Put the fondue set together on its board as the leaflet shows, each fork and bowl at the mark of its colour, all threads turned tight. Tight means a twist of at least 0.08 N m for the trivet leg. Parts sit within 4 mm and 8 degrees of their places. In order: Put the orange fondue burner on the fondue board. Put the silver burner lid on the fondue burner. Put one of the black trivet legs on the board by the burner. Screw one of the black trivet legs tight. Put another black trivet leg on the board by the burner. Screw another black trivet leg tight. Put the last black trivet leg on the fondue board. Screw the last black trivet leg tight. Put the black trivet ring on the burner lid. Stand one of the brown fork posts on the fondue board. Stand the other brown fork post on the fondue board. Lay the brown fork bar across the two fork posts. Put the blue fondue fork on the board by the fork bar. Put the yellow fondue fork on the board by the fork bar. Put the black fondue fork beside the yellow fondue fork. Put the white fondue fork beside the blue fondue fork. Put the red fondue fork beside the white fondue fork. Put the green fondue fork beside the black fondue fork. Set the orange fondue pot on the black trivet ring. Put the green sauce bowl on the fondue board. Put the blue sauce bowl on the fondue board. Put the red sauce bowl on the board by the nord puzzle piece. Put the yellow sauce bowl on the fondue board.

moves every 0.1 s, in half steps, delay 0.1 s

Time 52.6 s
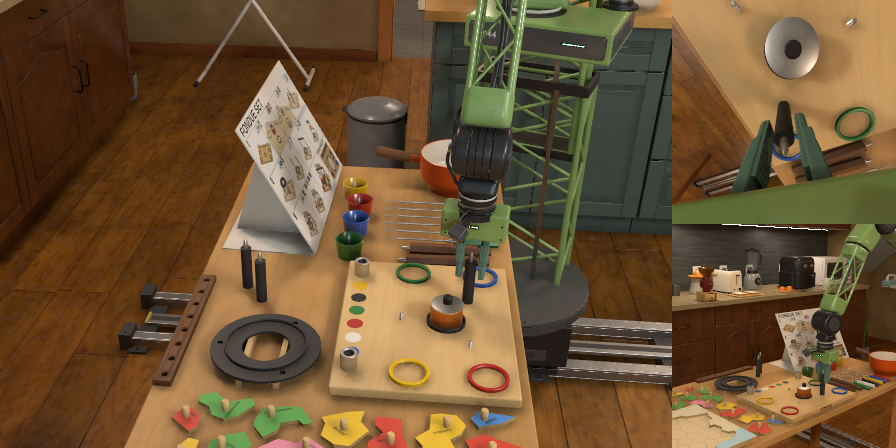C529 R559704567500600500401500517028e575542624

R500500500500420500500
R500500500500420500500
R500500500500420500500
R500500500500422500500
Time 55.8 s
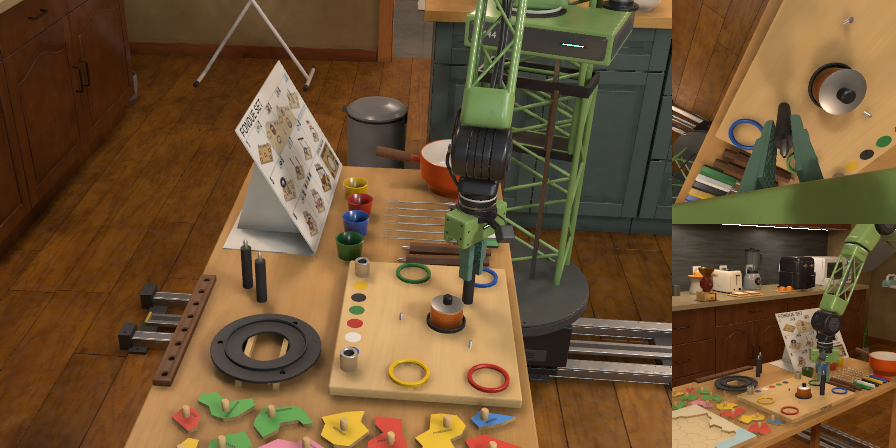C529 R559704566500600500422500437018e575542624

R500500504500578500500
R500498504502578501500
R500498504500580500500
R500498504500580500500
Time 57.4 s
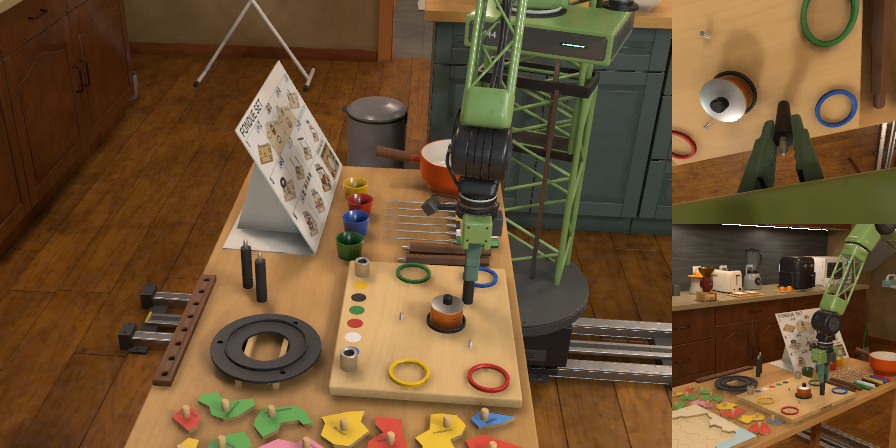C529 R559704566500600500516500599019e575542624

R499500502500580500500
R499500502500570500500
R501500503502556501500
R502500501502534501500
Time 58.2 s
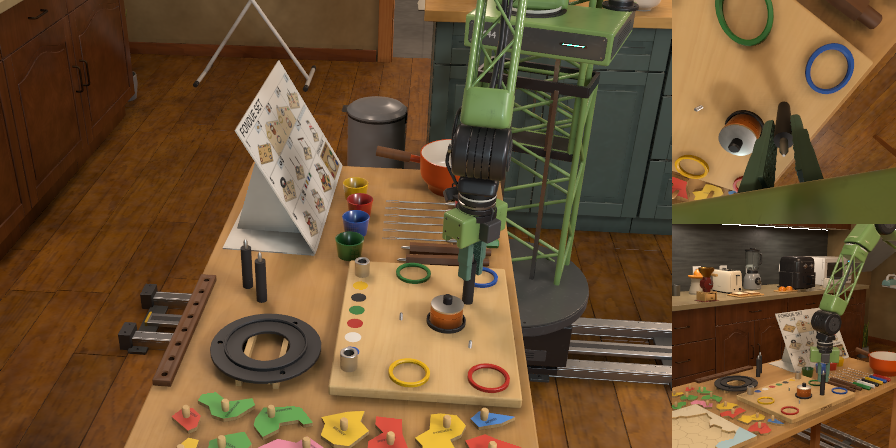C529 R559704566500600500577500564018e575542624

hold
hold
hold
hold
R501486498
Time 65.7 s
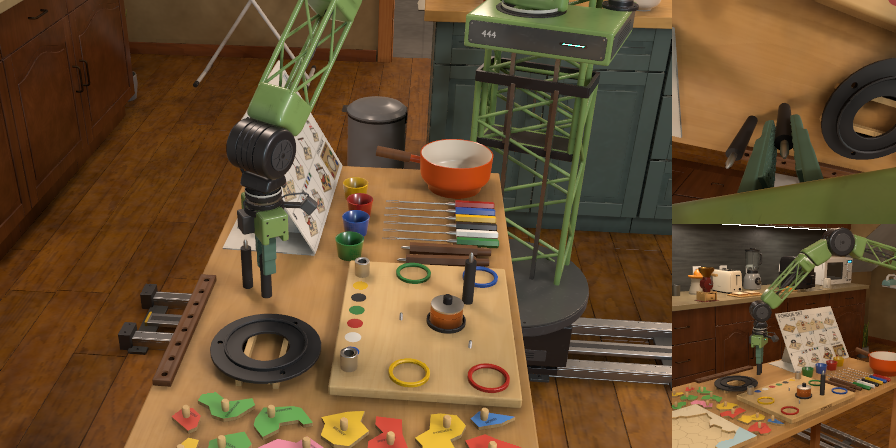C529 R469706572500600500543500410018e520566642

R606470442500498500500
R616468439500494500500
R620464439500488500500
R622466440500480500500
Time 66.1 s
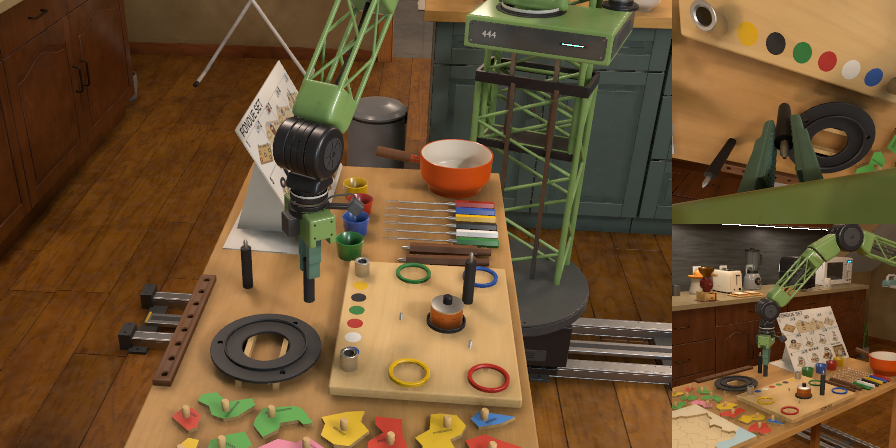C529 R491699559499600500545500411018e535559634

R622468443498472499500
R624470444498468499500
R626474448501466498500
R628480449501464498500
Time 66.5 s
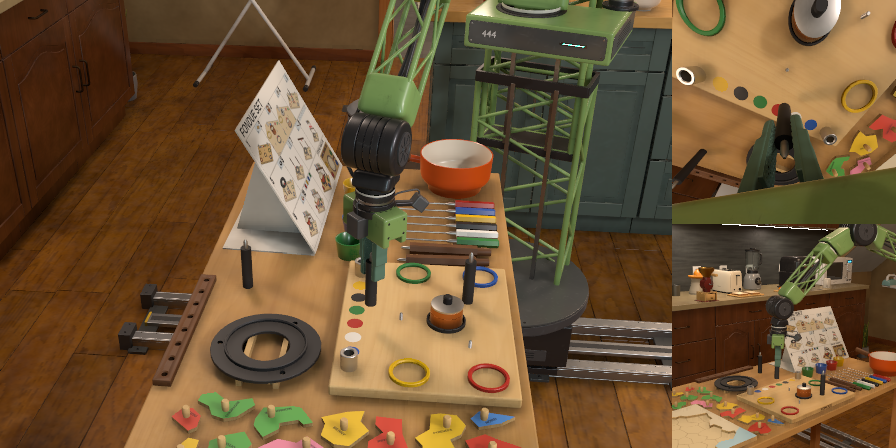C529 R518692547499600499561500421018e553553627

R627490454500466500500
R623504458500472500500
R601524465498480499500
R571538475498490499500
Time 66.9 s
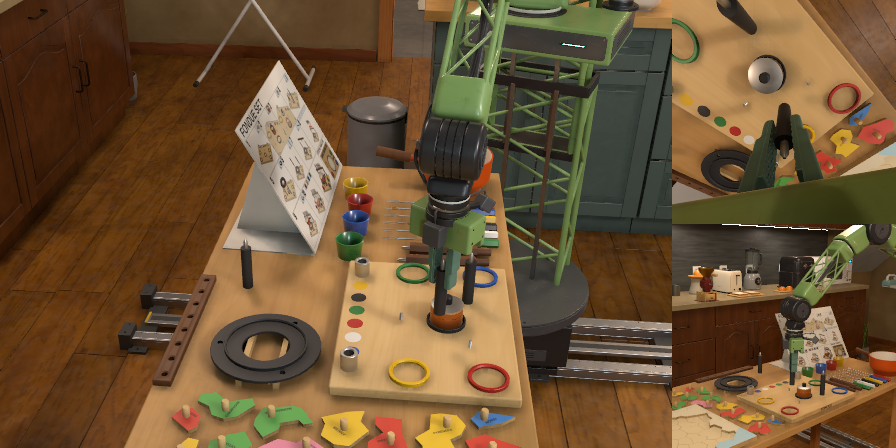C529 R546690537499600500579501439018e571553621

R536536488
R514530497
R500516500500500500500
hold
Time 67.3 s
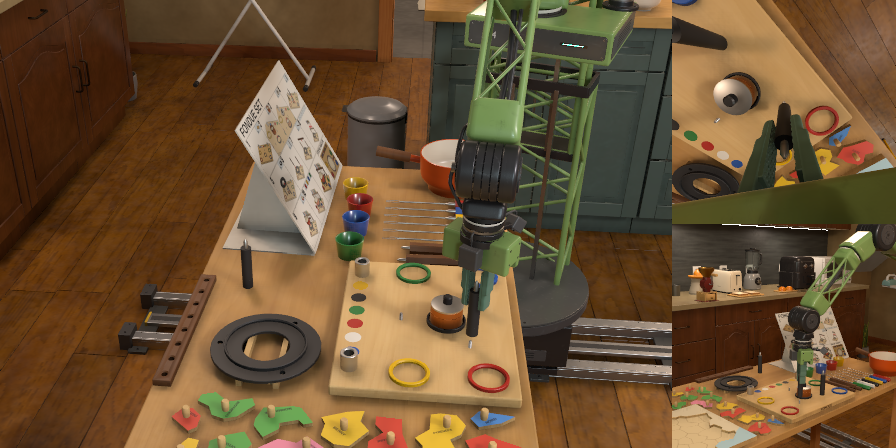C529 R556698533500600500582500442018e577558618

R500498500
hold
hold
hold
R499506502
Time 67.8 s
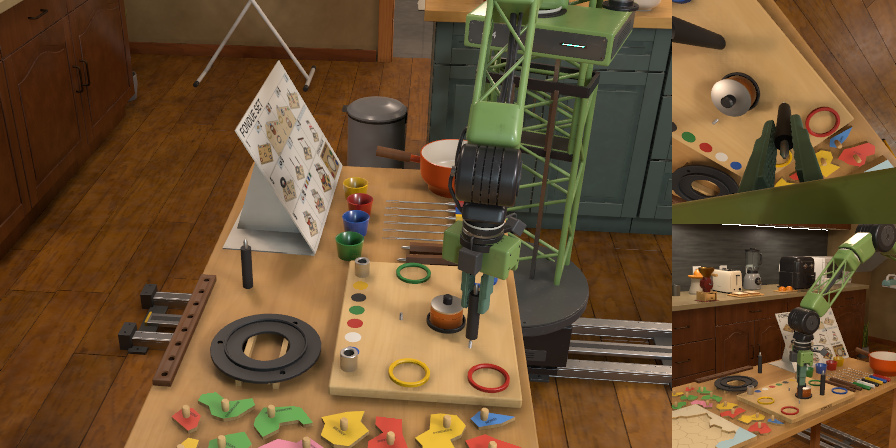C529 R556698533500600500582500442018e577559617

R499514502
R500518500
R500516500
R500516500
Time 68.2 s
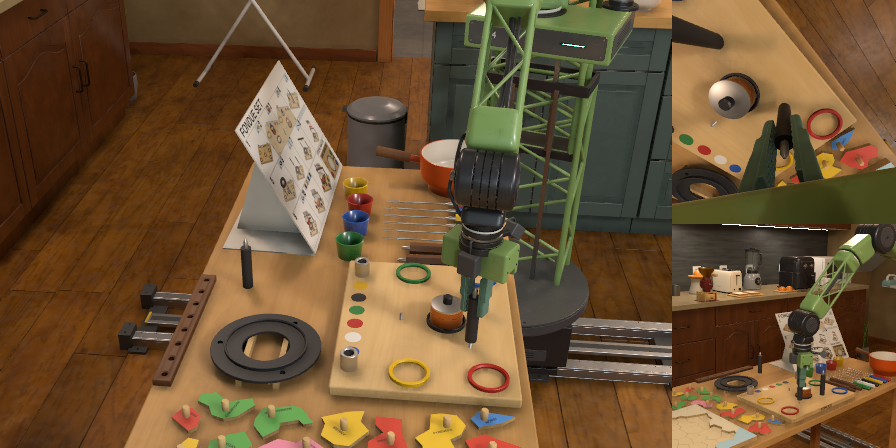C529 R556701533500600500582500442018e577560617

R500514500
R500508500
hold
hold
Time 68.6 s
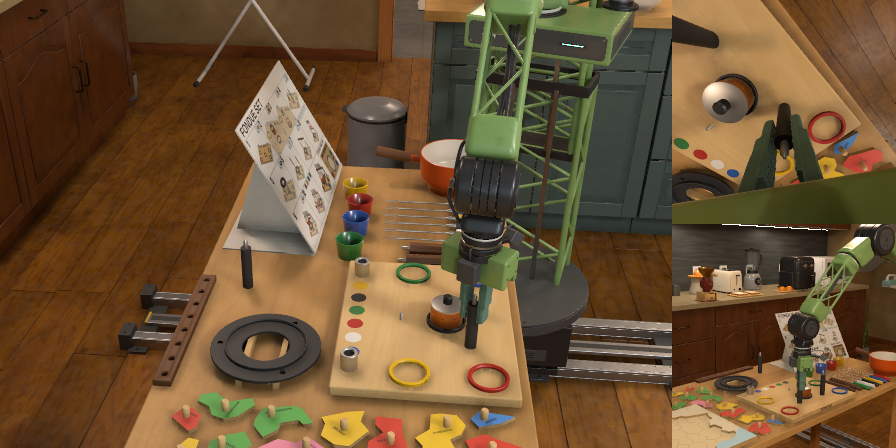C529 R556703533500600500582500442018e577562616

R500500500500516500500
R498500499500536500500
R498500499500556500500
R498500499500570500500
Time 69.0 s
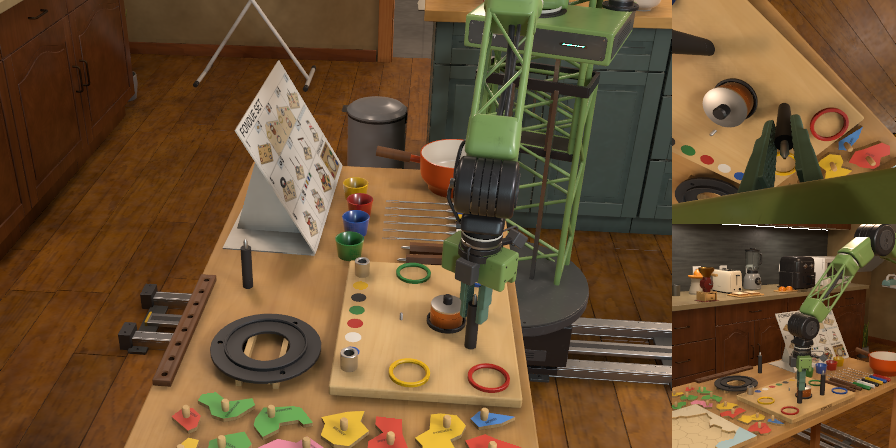C529 R556703533500600500574500432018e577563616

R500500500500576500500
R500500500500578500500
R497500501500580500500
R497500501500580500500
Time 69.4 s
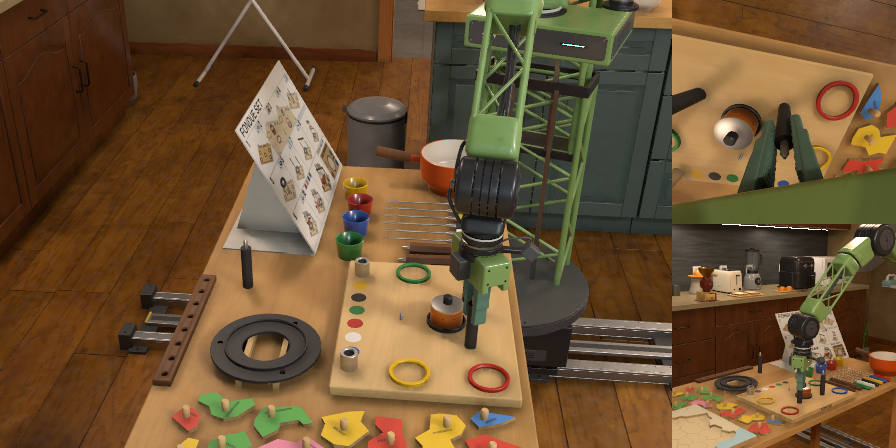C529 R556703533500600500527500404018e577563616

R499500502500580500500
R499500502500580500500
R498500503500580500500
R498500503500578500500
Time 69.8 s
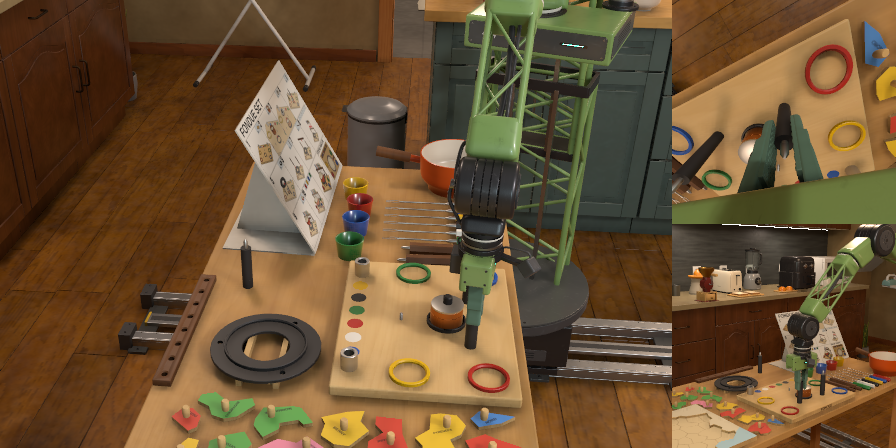C529 R556703533500600500467500406018e577563616

R498500503500578500500
R498500506500582500500
R498500506500584500500
R498500506500582500500
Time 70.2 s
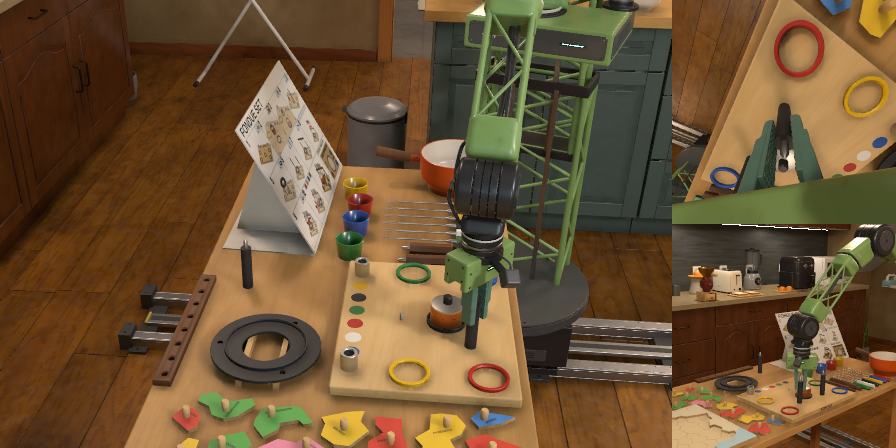C529 R556703532500600500419500441018e577563616

R498500506500582500500
R498500506500584500500
R501500506500584500500
R501500506500582500500
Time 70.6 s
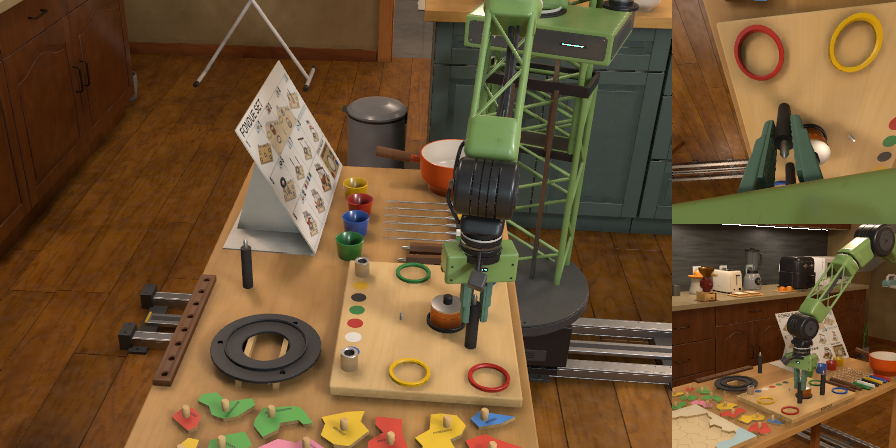C529 R556703532500600500400500500018e577563616

R501500506500582500500
R501500506500584500500
R501500506500584500500
R502500504500582500500
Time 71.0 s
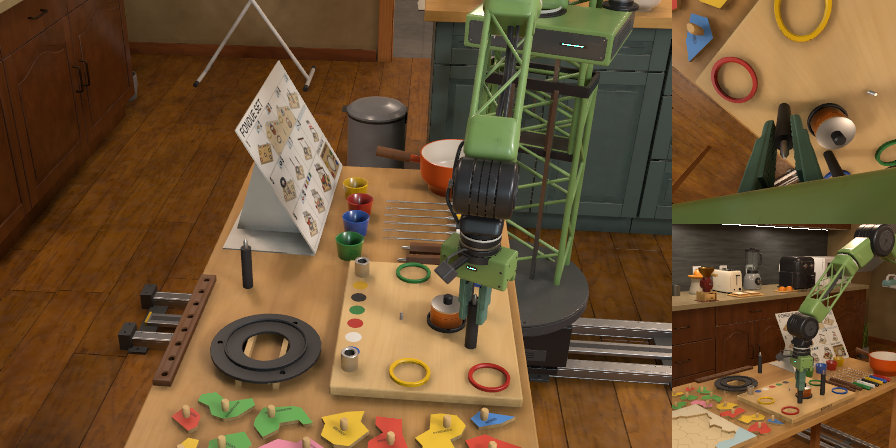C529 R556703533500600500419500559018e577563616

R502500504501582498500
R503500502501584498500
R503500502501584498500
R503500502501582498500
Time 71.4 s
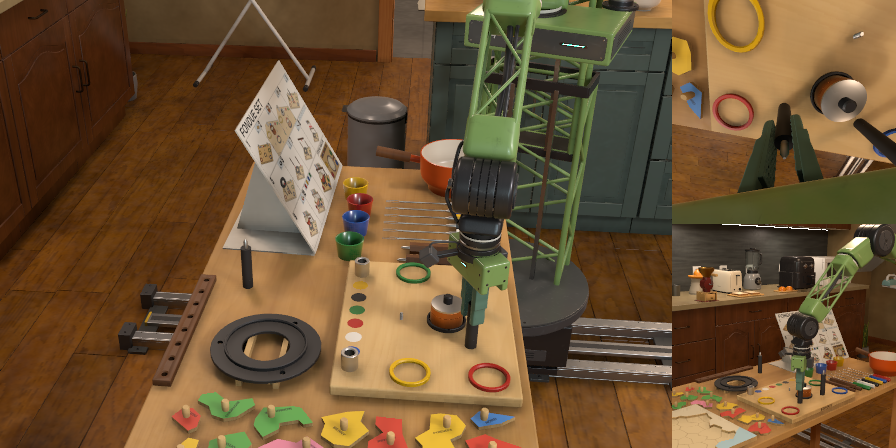C529 R555703533500600500470500595018e577563616

R503500502501580498500
R504498500500580500500
R504498500500580500500
R503498499500578500500
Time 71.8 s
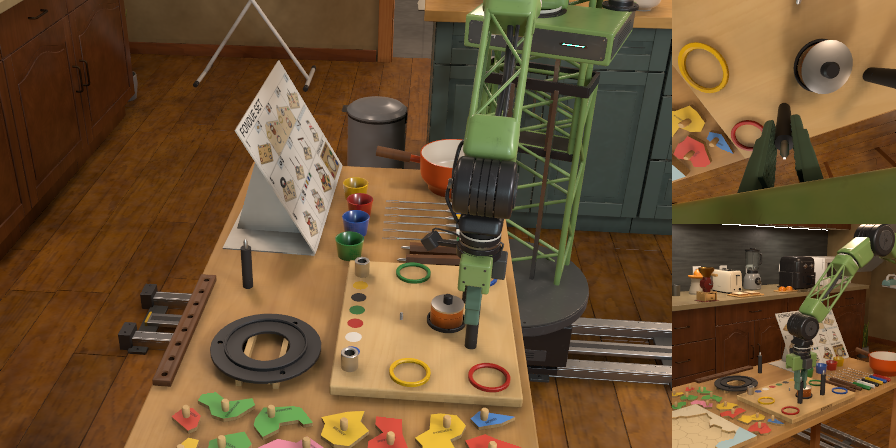C529 R555703533500600500530500595018e577563616

R503498499500578500500
R504498498500580500500
R504498498500580500500
R502498497500578500500
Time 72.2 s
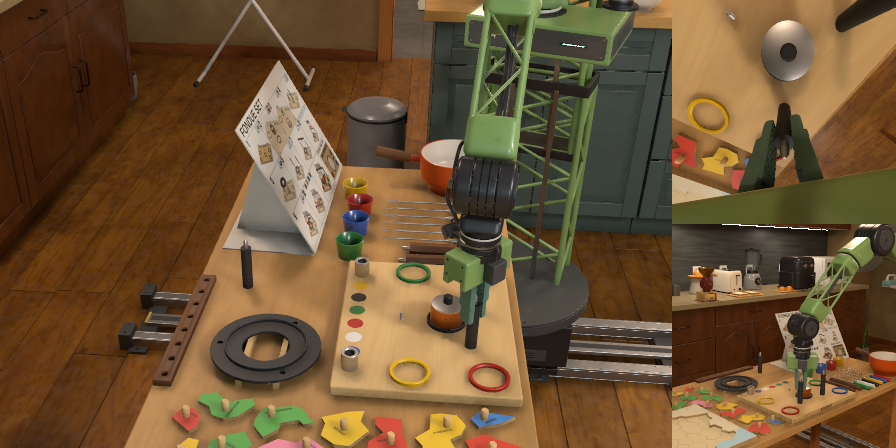C529 R556703533500600500579500562018e577563616

R502498497498574499500
R502498497500566500500
R502498497500546500500
R500498496498520499500
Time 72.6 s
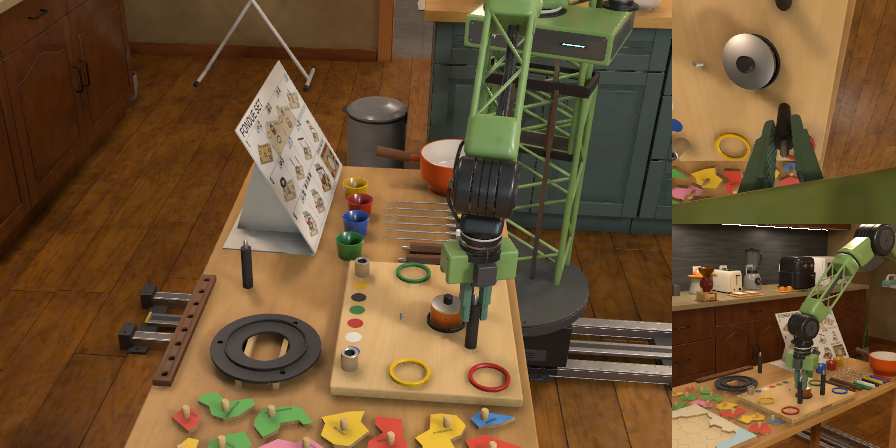C529 R556703534500600500599500511018e577563616

hold
hold
R500500500500500500500
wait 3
R501500498500482500510
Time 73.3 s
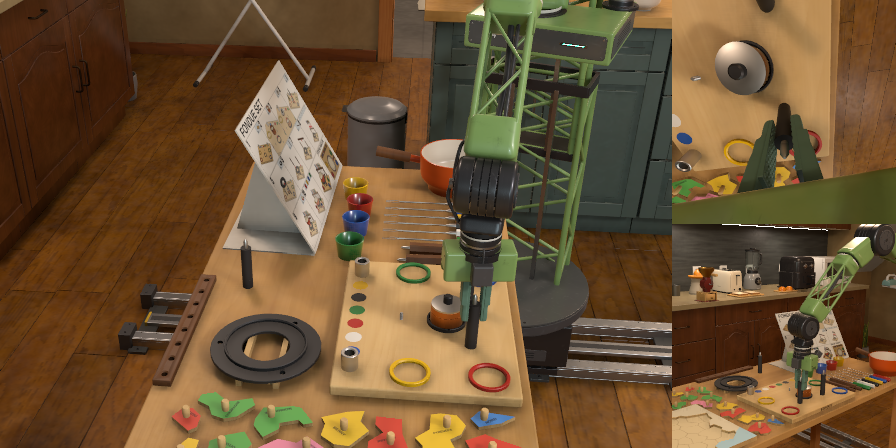C529 R556703534500600500600500502018e577562616

R500500496500464500509
R502500497500444500500
R501498498500428500500
R500498500500422500500
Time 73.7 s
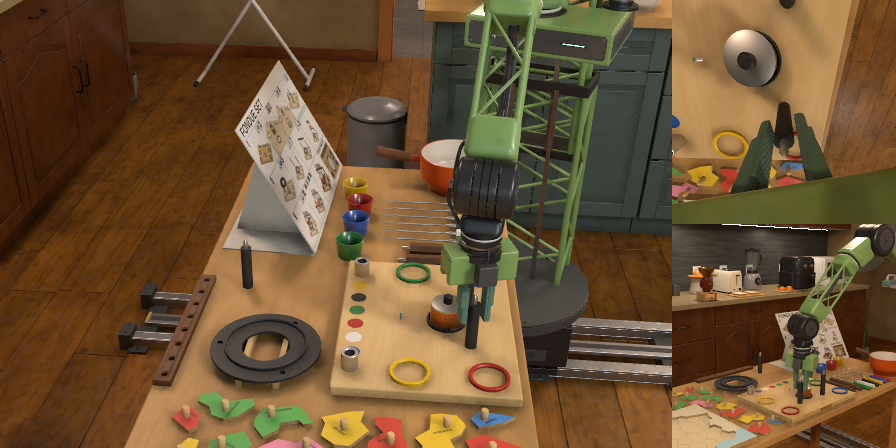C529 R556704533500600500596500527028e577563616

R500500500500420500500
R500500500500420500500
R500500500500422500500
R500500500500422500500
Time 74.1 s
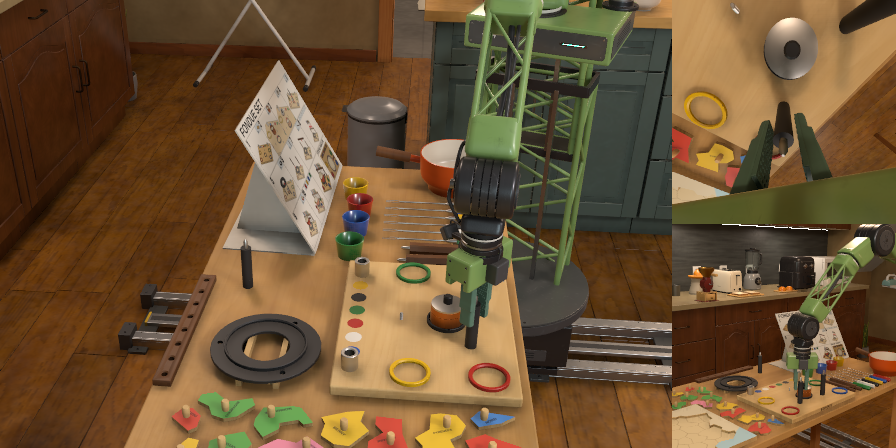C529 R556703533500600500570500572028e577563616

R500500500501420498500
R500500500501420498500
R499500502500420500500
R500500500500422500500
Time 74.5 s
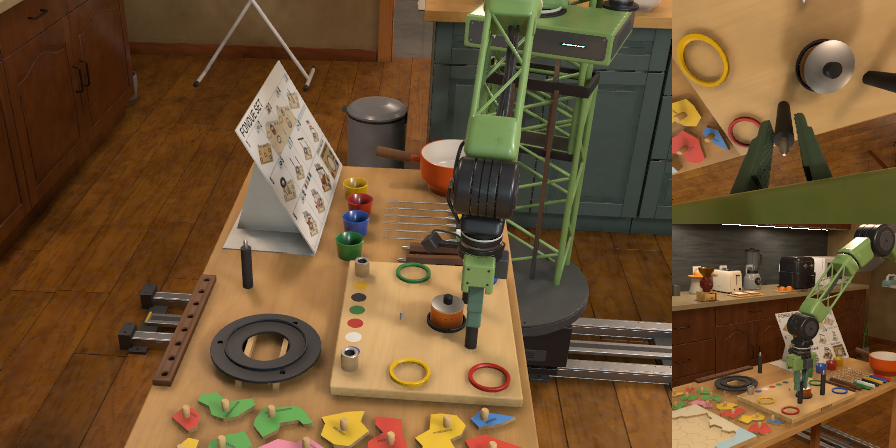C529 R556703533500600500509500600028e577563616

R500500500500422500500
R500500500500420500500
R500500500500420500500
R500500500500422500500
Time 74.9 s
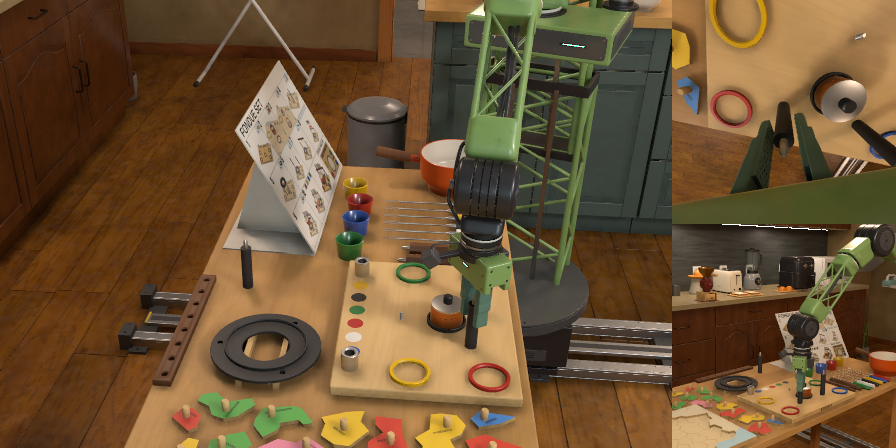C529 R556703533500600500451500587028e577563616

R500500500500422500500
R500500500500420500500
R500500500500420500500
R500500500500420500500
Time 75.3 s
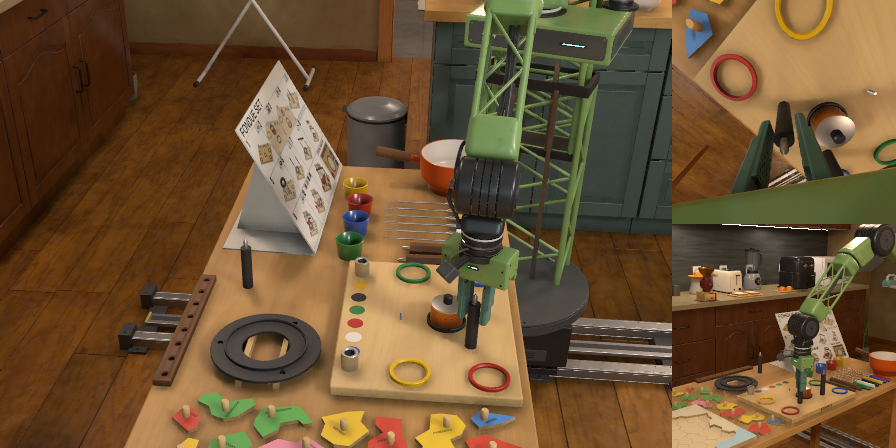C529 R556703533500600500410500544028e577563616

R500500500500420500500
R500500500500422500500
R500500500500422500500
R500500500500420500500
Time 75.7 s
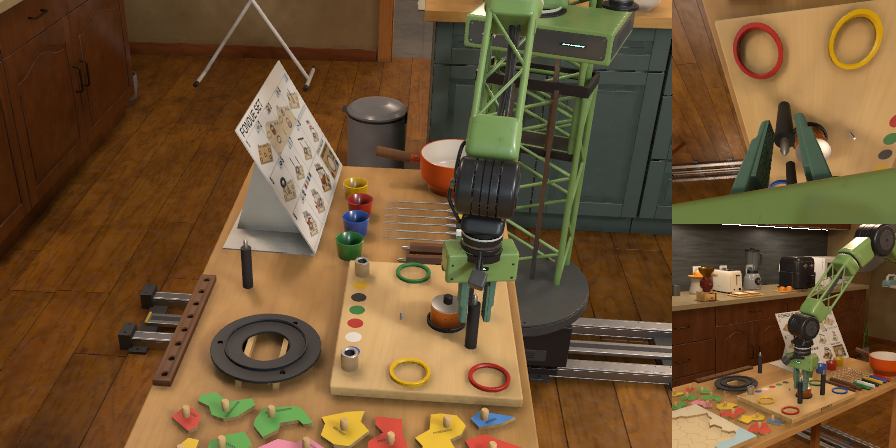C529 R556703533500600500401500486028e577563616

R500500500500420500500
R500500500500422500500
R500500500500422500500
R500500500500420500500
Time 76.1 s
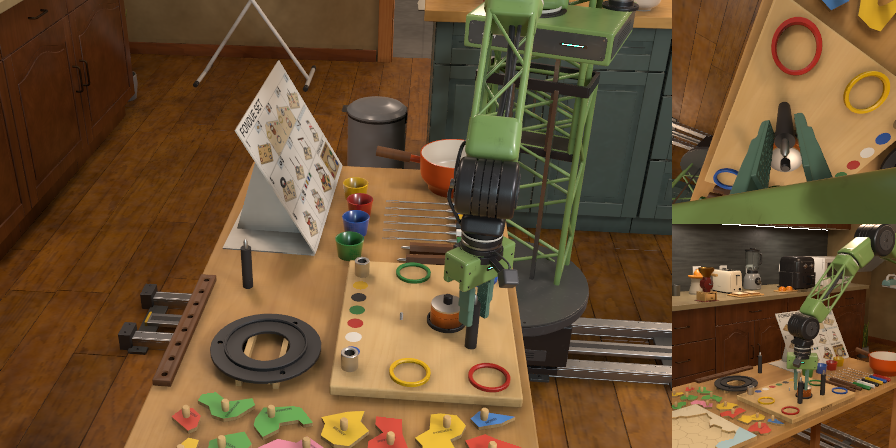C529 R556703533500600500427500432028e577563616

R500502500500420500500
R500500500500420500500
R500498500500422500500
R498500499500424500500
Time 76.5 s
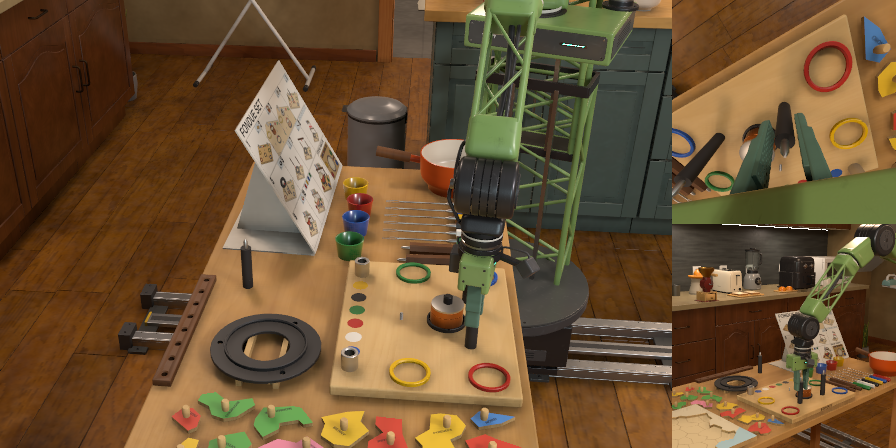C529 R556703533500600500479500402028e577563616

R500500500500432500500
R500500500500452500485
R500500500500492500500
R500500500500530500500
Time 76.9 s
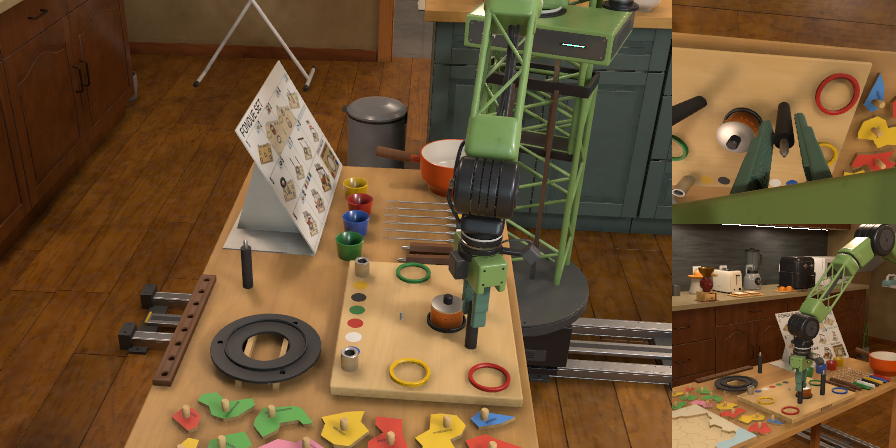C529 R556703533500600500527500404028e577563616

R500500500500558500500
R500500500500574500500
R500500500500580500500
R500500500500580500491
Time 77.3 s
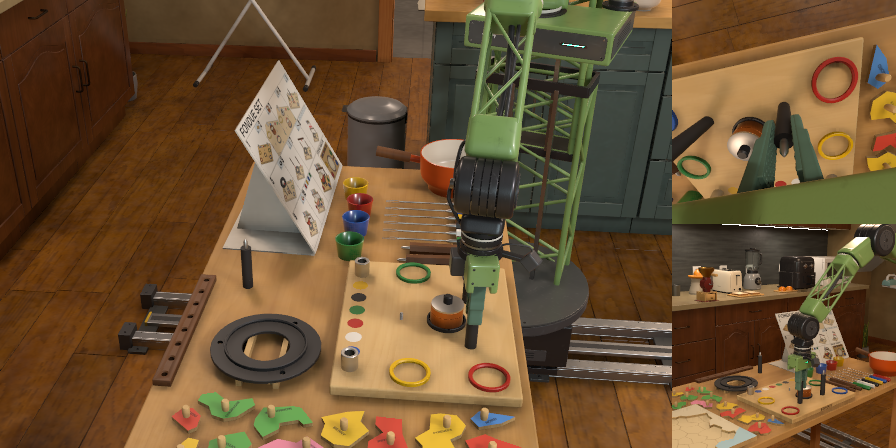C529 R556703533500600500490500401019e577563616

R500500500500580500500
R500500500500578500500
R500500500500578500500
R500500500500580500500
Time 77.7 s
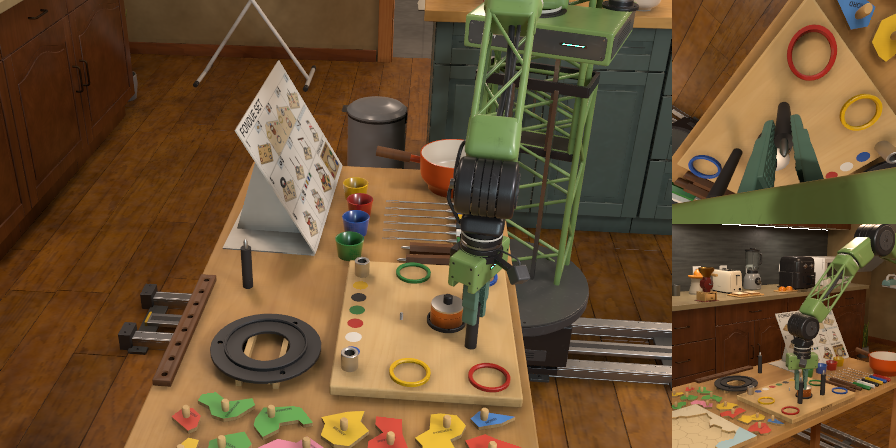C529 R556703533500600500435500424019e577563616

R500500500500580500500
R500500500500580500500
R500500500500580500500
R500500500500578500500
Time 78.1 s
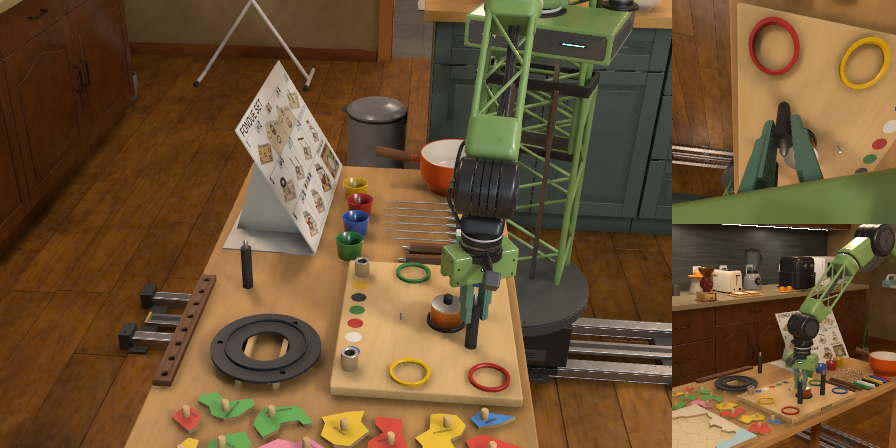C529 R556703533500600500403500475019e577563616

R502500501500578500500
R502500501500580500500
R502500501500580500500
R500500500500580500500
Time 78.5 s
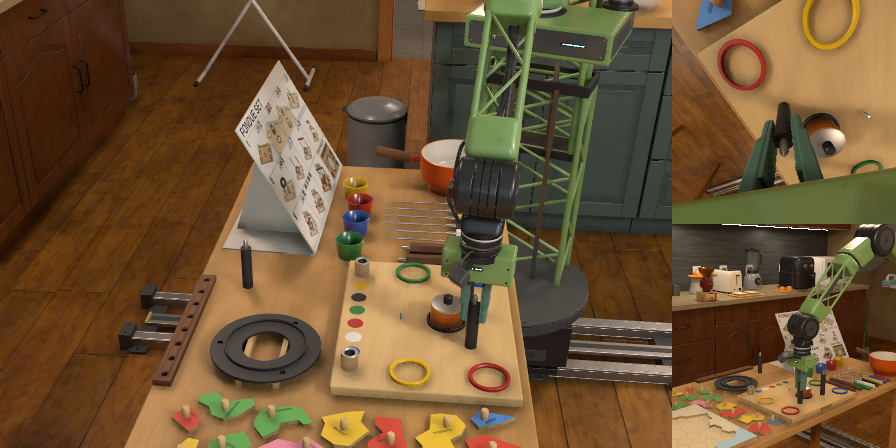C529 R556703533500600500406500534019e577563616

R502498501500580500500
R502498501500578500500
R502498501500578500500
R502498501500580500500
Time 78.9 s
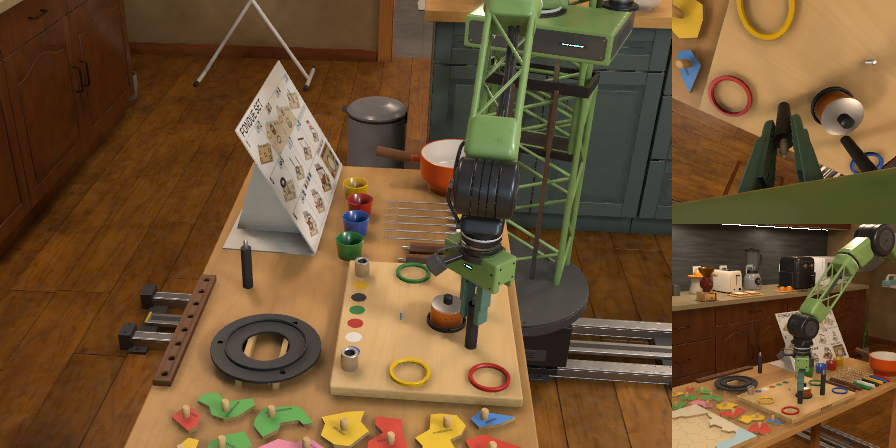C529 R556704533500600500442500581019e577563616

R502498501500580500500
R502498501500580500500
R502498501500580500500
R502498501500578500500
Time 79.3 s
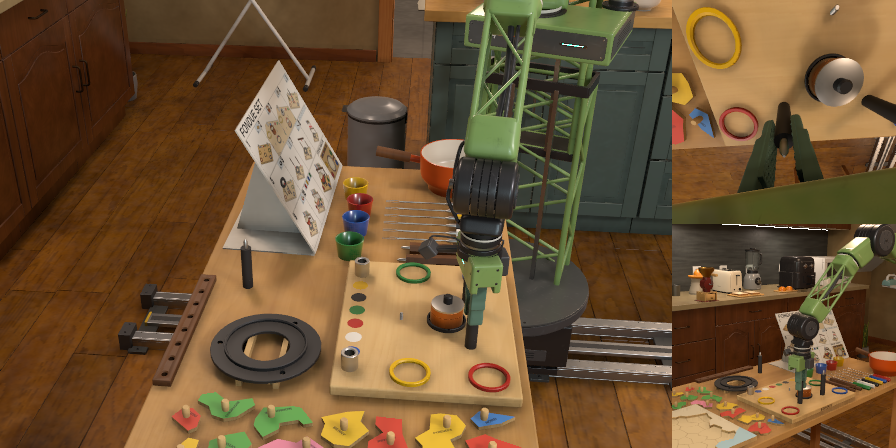C529 R556704533500600500498500600019e577563616

R502498501500578500500
R502498501500580500500
R502498501500580500500
R501498498500580500500
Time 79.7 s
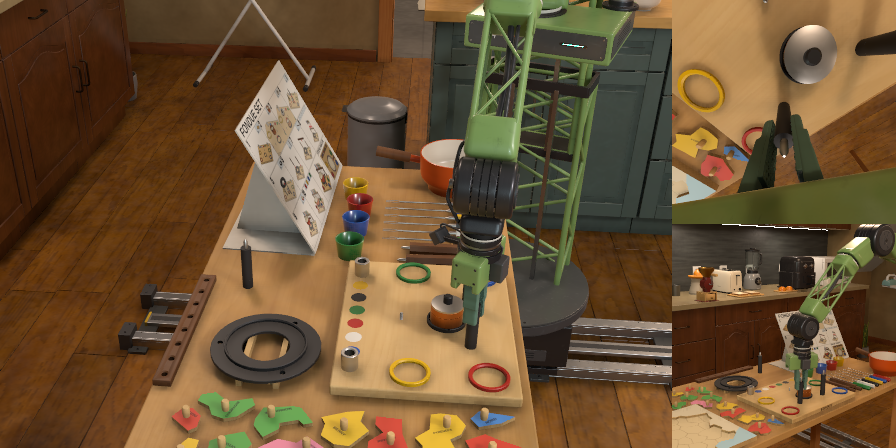C529 R556704533500600500555500583019e577563616

R501498498500578500500
R501498498500578500500
R501498498500576500500
R500498500500566500500
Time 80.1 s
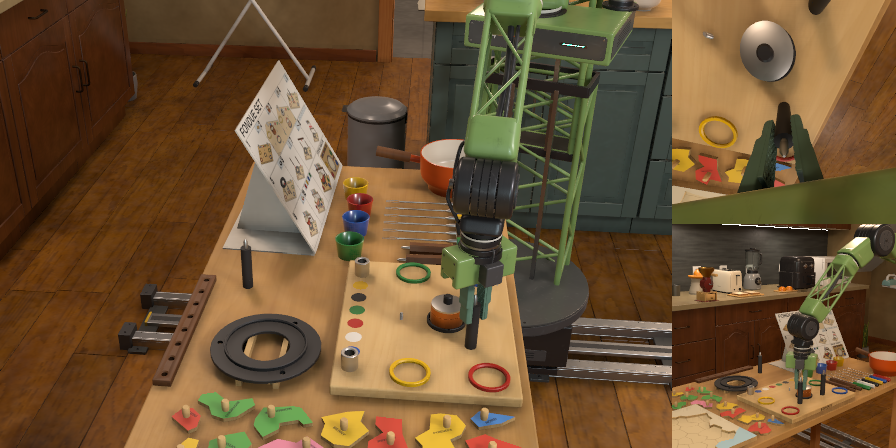C529 R556704533500600500593500537019e577563616

R500498500500548500500
R501498498500524500500
hold
hold
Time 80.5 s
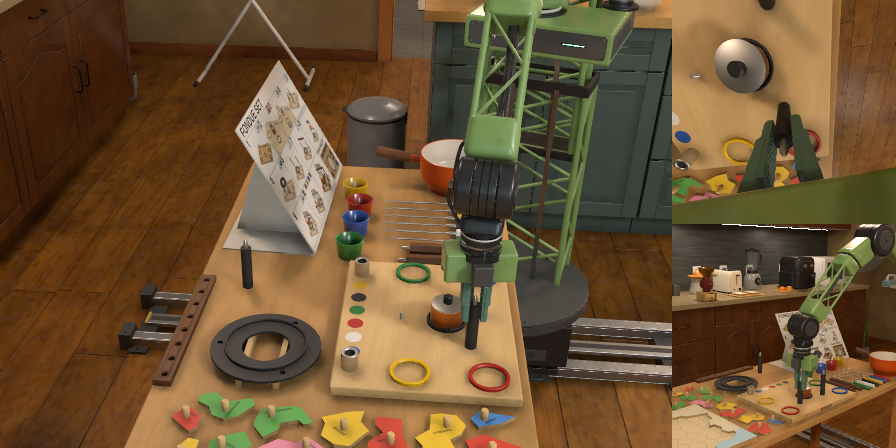C529 R556704533500600500600500502019e577563616

R500498500500482500510
R500498500500464500509
R500498500500444500500
R500500500500428500500
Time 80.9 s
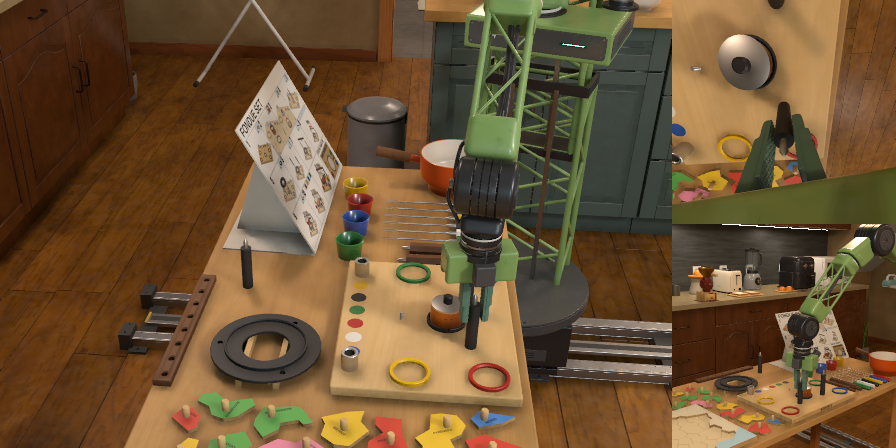C529 R556703533500600500599500515027e577563616

R500500500500422500500
R500500500500420500500
R500500500500420500500
R500502500500420500500
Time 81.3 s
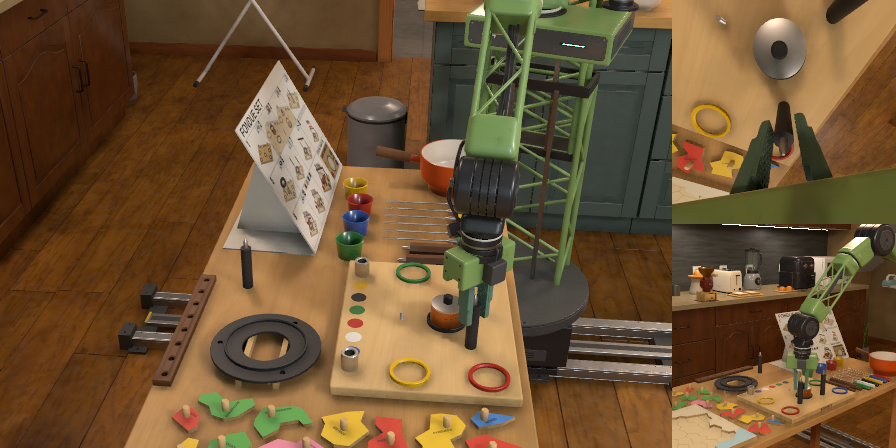C529 R556703533500600500575500566028e577563616

R500500500500422500500
R500500500500422500500
R500500500500420500500
R500500500501420498500
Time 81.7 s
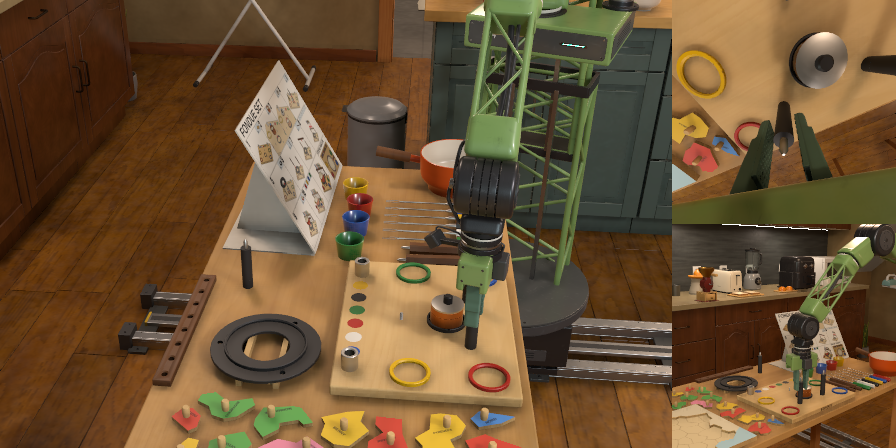C529 R556703533500600500525500597028e577563616

R500500500501420498500
R500500500500422500500
R500500500500422500500
R500500500500420500500
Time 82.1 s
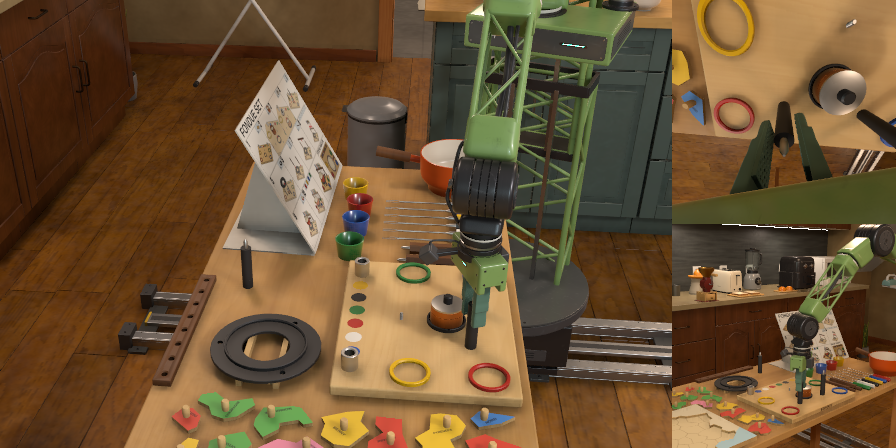C529 R556703533500600500465500594028e577563616

R500500500500420500500
R500498500500420500500
R500500500500422500500
R500500500500422500500
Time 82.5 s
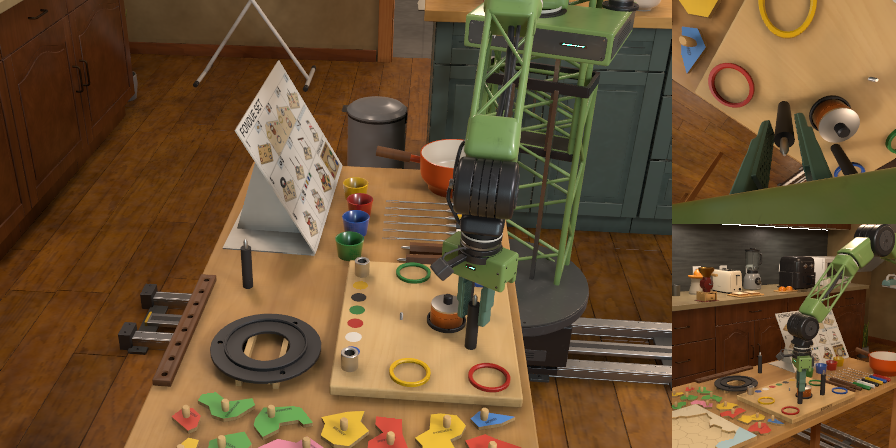C529 R556703533500600500418500557028e577563616

R500500500500420500500
R500500500500420500500
R500500500500422500500
R500500500500422500500
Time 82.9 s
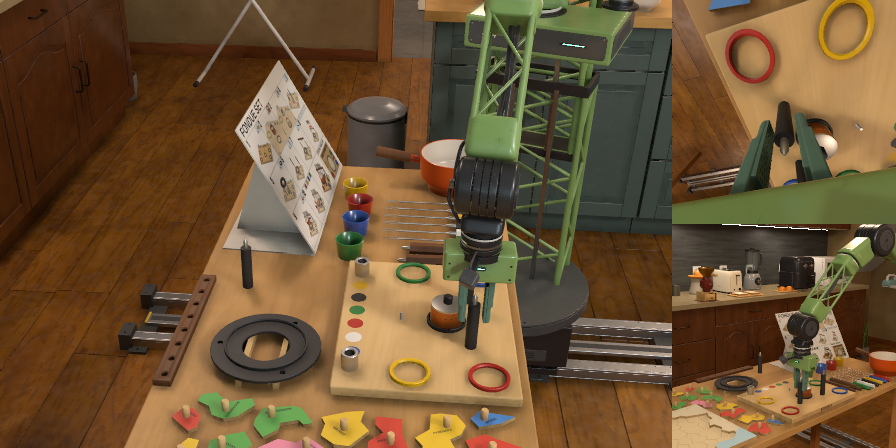C529 R556703533500600500400500500028e577563616

R500500500500420500500
R500500500500420500500
R500500500500420500500
R500500500500420500500
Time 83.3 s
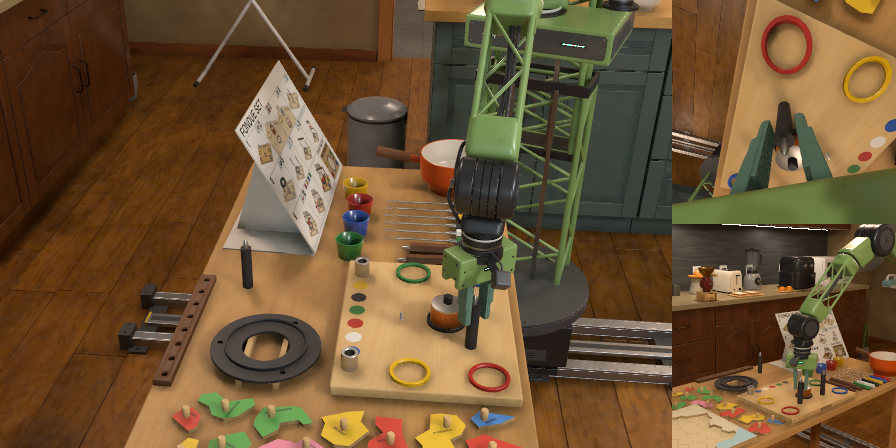C529 R556703533500600500417500444028e577563616

R500500500500422500500
R500500500500422500500
R500500500500420500500
R500500500500420500500
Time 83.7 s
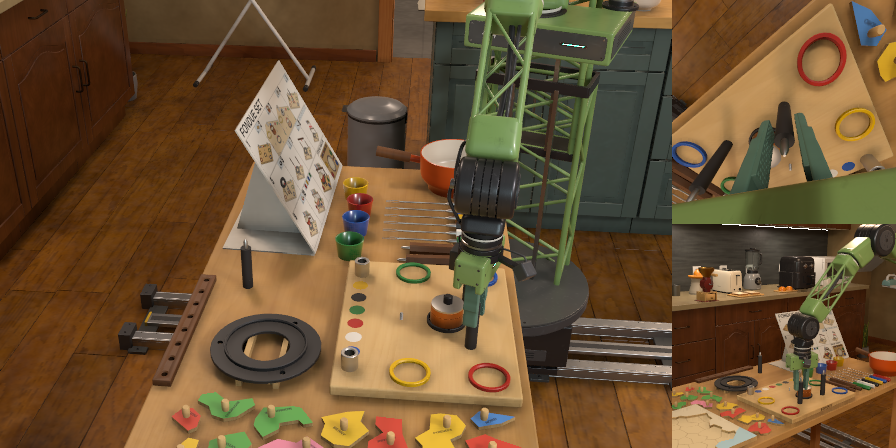C529 R556703533500600500457500410028e577563616

R500500500500424500500
R500500500500432500500
R500500500500452500485
R500500500500492500500
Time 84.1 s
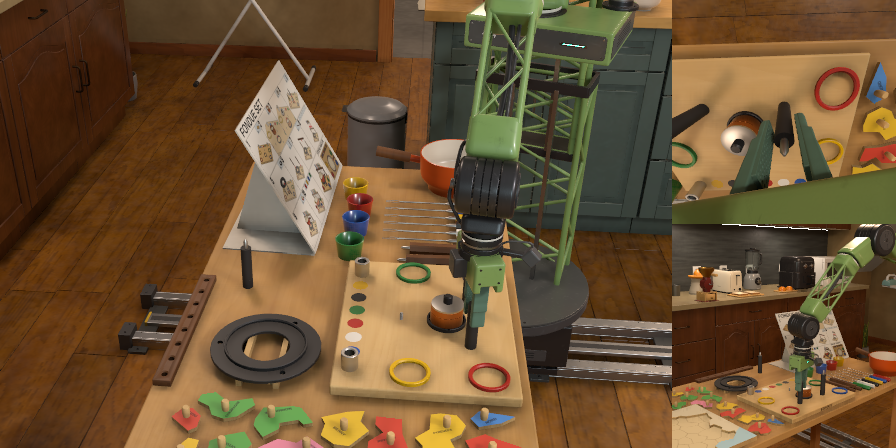C529 R556703533499600500520500402028e577563616

R500500500500530500500
R500500500500558500500
R500500500500574500500
R500500500500580500491
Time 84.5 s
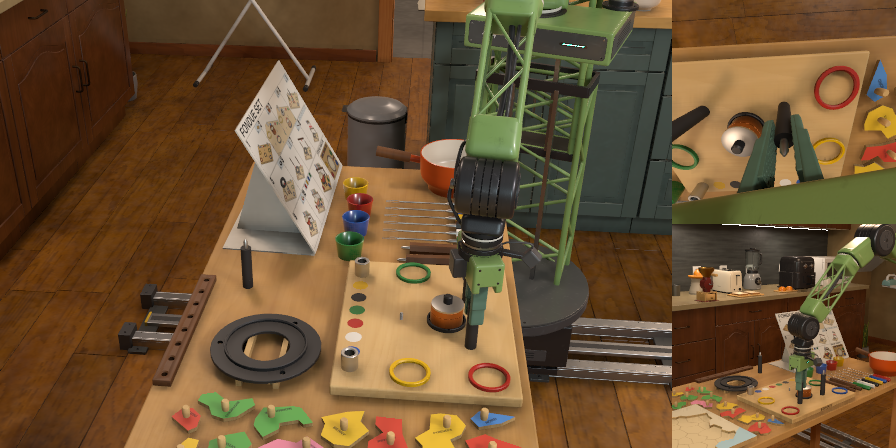C529 R556703533500600500505500400019e577563616

R500500500500580500500
R500500500500580500500
R500500500500580500500
R499500502500578500500
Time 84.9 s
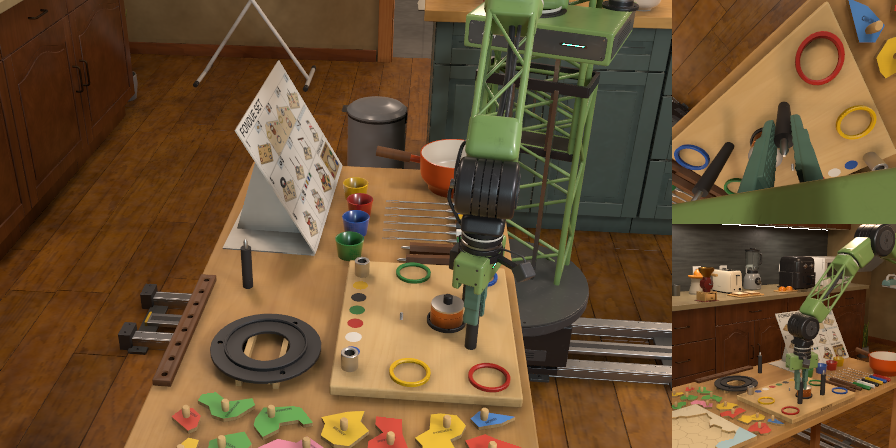C529 R556703533500600500447500415018e577563616

R499500502500578500500
R499500502500580500500
R500500500500580500500
R502500501500580500500
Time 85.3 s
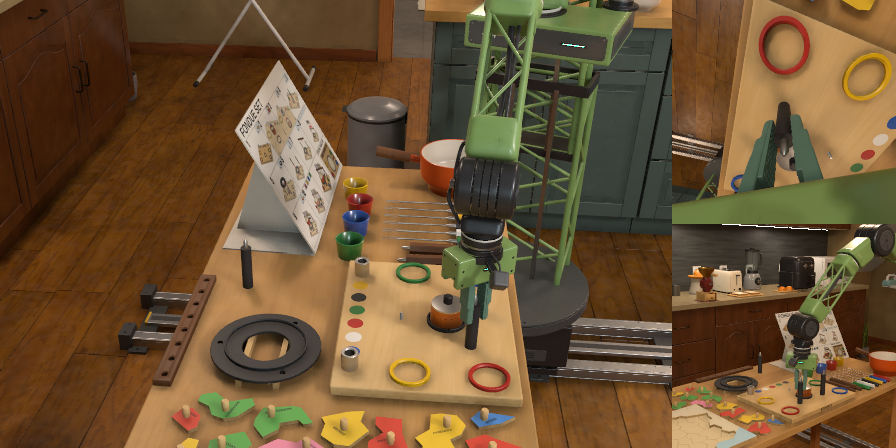C529 R556703533500600500408500460018e577563616

R501500503500580500500
R499500502500578500500
R501500503500578500500
R502498501500580500500
